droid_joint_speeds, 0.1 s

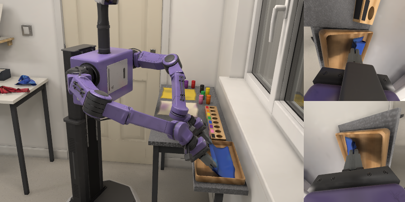R joints 90 43 68 82 -110 -31 -41, 704 -204 849, 68 24 -70, -66 -23 -72, 3. L joints 97 -6 55 68 38 80 -3, 640 -22 850, 68 24 -69, 65 23 72, 2. Torso joints 717. Base. Camera 900 -1240 1515, -39 85 -36, 90 43 2

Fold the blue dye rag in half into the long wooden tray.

[-0.03, 0.08, -0.02, 0.13, -0.18, -0.03, 0.15, 1.00, -0.04, -0.03, -0.02, 0.07, -0.03, 0.02, 0.10, 1.00, 0.000, 0.000, 0.000, 0.00]
